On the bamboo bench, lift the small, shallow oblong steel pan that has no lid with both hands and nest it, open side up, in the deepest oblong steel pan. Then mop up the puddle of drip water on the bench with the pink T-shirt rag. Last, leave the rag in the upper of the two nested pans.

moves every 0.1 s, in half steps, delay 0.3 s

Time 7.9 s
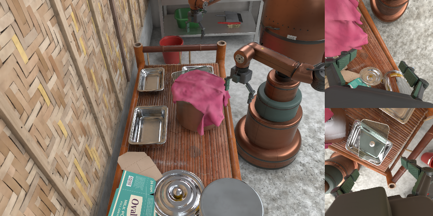C544 R543764710500600500435500576138e627693741 L584757528500600500565500424138e662696484

hold
R500498500 L497498500498502501500
R497496500500500497496 L493498498497506500496
R493492501502498496500 L485494497492514499500
R488490502502498493493 L475492494489522499496
R485488504501496492500 L465488495484530500500
R483484504503496490497 L458486492482534499496
R483482504503496490500 L455484492478538502500
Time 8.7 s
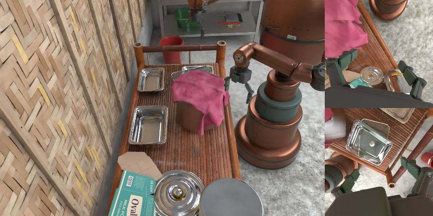C544 R543764710501600500435501576134e626692741 L583756527500600498562498421134e661695485

R481480502503496488496 L455484492478538502496
R481482502503496488500 L455486492477538500500
R481480502503494488496 L454484493479538499496
R481482502503494490500 L453484492479538499500
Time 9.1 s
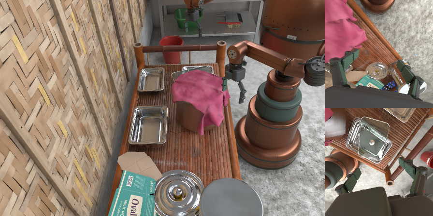C544 R540761711507600502433503575128e619689741 L576754526499599487544488411127e653690488

R483482504503496490496 L454484491480538501496
R483482504503496490500 L455484492478538502500
R483480504503496488496e454466491 L455484492478538502496
R481482502503496488500e454460491 L455486492478540502500
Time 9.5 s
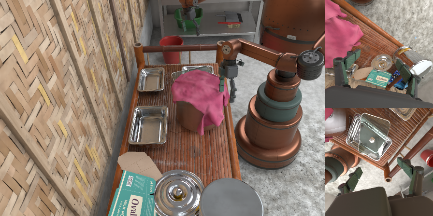C544 R536758712515599504431508572120e610686740 L567751525495596474520475405120e646684493

R480482503503496488496 L454484491480540501497
R481482502503496490500 L454484491480538501500
R481480502503496490496e458468485 L454484491479538499496
R483482504503496490500e458460485 L454484493477538500500
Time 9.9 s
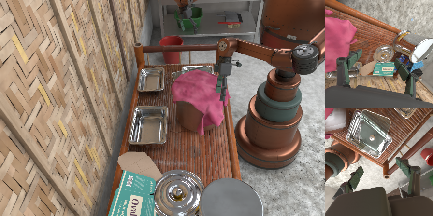C544 R532755712522597506430512571113e602681738 L558748524486592463497462407113e641679497

R481480502501494489496e455456482 L455484495478538502496
R481480502501494489500e455462479 L454484493480538501500
R481480502503496490497e457462478 L455484492480540501497
R483482504504496489500e461462477 L455484492480540501500
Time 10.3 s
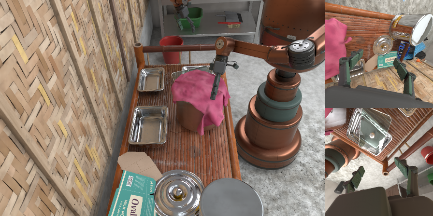C544 R529751713529595508429516569106e594675735 L550746522477586455474450417106e637675500

R483482504504496489500e459464474 L454484493480538501497
R481480502503496490500e458468472 L454484493480538501500e494480505
R481480502503496490496e461474470 L454484493478538502497e494476505
R480480503501496489500e461480470 L453482492478540502500
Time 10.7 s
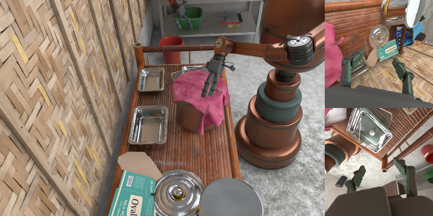C544 R525748714536593510429520567100e586668731 L541743521464580452455440434100e635671501

R484482505501496489500e462490472 L457486494479540499497
R480480503503496490500e466498473 L454484493479538499500
R481480502504494489496e469504474 L454484493480538501497
R483482504504494489500e469512471 L455484492480538501500e503496495
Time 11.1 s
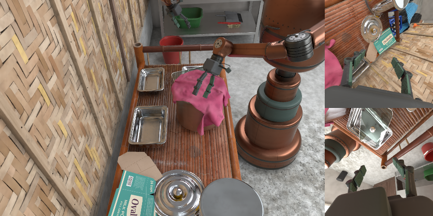C544 R522745714542590513428524565096e578663726 L532740520452573451441432456094e634667502

R483480504504496489500e469516474 L455484492480540501500e502484496
R480480503503496490500e468518469 L455484492480540501500
R481484502501496489497e468520467 L455484495480540501495
R481484502503494488500e469514464 L455484495480538501500
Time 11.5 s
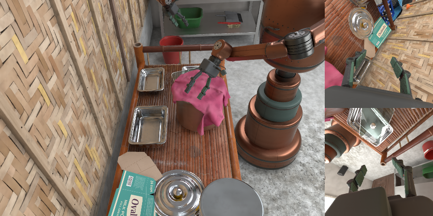C544 R518741715548586515428529564092e572663720 L523737519441567455433428481088e634665502

R481482502504494489500e464504462 L454482493480538501496
R483482501504494489500e465488459 L455484492478538502500
R481480502503496490496e462480456 L455484492480540501497
R483482504503496490500e460480453 L457486494479540499500
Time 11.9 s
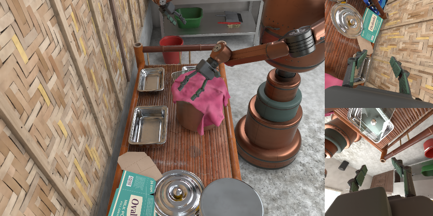C544 R514738716554582518429533562089e566666714 L514734518431562463431428509083e634662502

R483482504503496490500e460480450 L455484495479538499497
R483482504503496488500e460482440 L455482495478538502500
R483480504504494489497e459486438 L455484495480538501500
R483482504504494489500e458494431 L457486494480540501500
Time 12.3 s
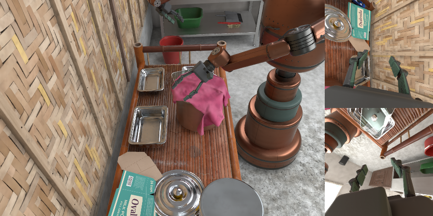C544 R511735716559578521430538561085e559664706 L505732516423557473437431535078e633660503

R483480504504496489500e460500422 L454480493480540501496
R487486506503496490500e457510414 L461488496482536499500
R485484504504496492500e462520410 L466490496484530500500
R487484503503496495500e472528420 L475490497488520502500
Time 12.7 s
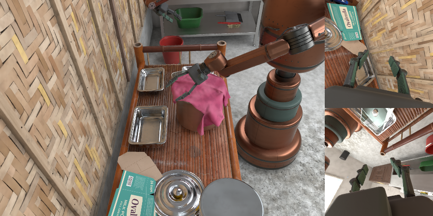C544 R507731717565573523431542559082e551661695 L496729515417555486449438559075e632659505

R493488501e479530435 L488494497493512501500
R497490500e489520460 L494494499496506501500
R498496501e498510481
Re501508494
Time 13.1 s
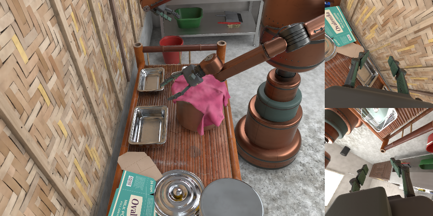C544 R504729718568569525433545558082e544665678 L490727515416554497462445574071e629660509

hold
hold
hold
R502498499
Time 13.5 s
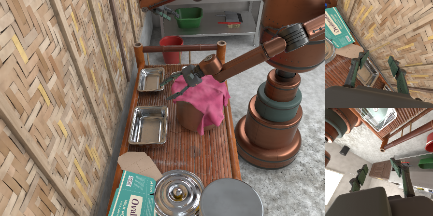C544 R504728718568568526432545558082e543668673 L489726515416554498464446577071e629661510

L502500499
R502504499 L502504499
R502510499e500504503 L502510499e500510500
R500518500e501508507 L500518500e499518498
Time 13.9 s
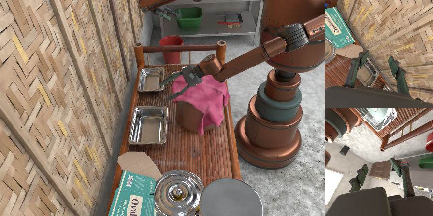C544 R504728718568568526432545558082e543668673 L489726515416553498464446576071e629661510

R500524500e500514513 L500526500e499526496
R500532500e501520517 L500534500e499532493
R501538502e502524522 L502538499e498538491
R501546502e503532520 L502548499e498544491
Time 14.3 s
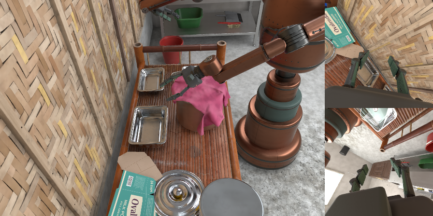C544 R504730718568568526432545558082e543669674 L489728515416553498464446576071e629662510

R502552499e502540519 L502552499502500499500e498550488
R502554499e501544514 L502556499e497552490
R502544499e500536513 L500546500e498544488
R501542502500500500500e500534513 L500544500e497544490
